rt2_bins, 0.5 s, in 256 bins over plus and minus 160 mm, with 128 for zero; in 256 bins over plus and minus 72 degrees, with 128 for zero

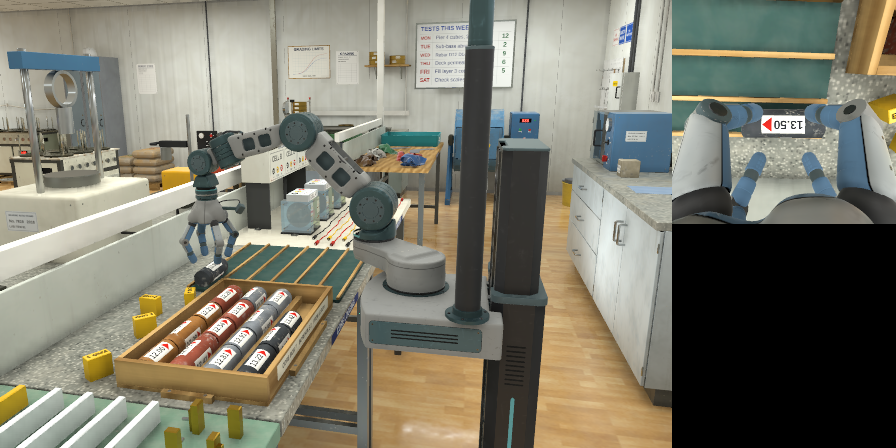R 643 -116 85, -1 0 -100, 70 72 0, 79, tips 0 -49 157, 48 0 157, 0 49 158, -49 0 158. Base. Camera -46 1262 537, 22 -94 -24, -97 -23 -1

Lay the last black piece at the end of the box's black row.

0 128 127 119 128 128 128 129 128 128 128 128 128 128 128 128 128 128 128 128 128 128 128
